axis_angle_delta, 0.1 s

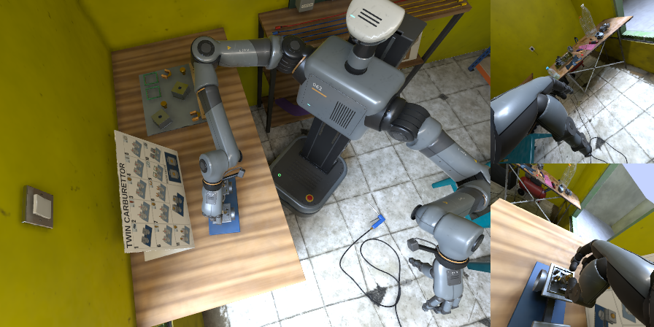R 631 -83 119, 1 0 -100, 85 53 1, 3, tips 17 33 108, 25 60 110, 6 44 73, -13 40 65. L 423 509 239, 1 0 -100, -64 -77 0, 96, tips 17 13 122, 29 -106 123, 6 -107 125, -18 -107 121. Base. Camera 710 148 1064, -27 -28 -92, -66 75 -3

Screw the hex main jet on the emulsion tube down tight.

right position: 0.2 0.0 0.2; rotation: 0.00 0.00 1.00 17.0; gripper: 0.3; thumb: 0.0 0.0 0.0; index: 0.1 0.0 0.0; middle: 0.0 0.0 0.2; ring: 0.0 0.0 0.0
left position: 0.0 0.0 -0.1
base: 0.0 0.0 0.0
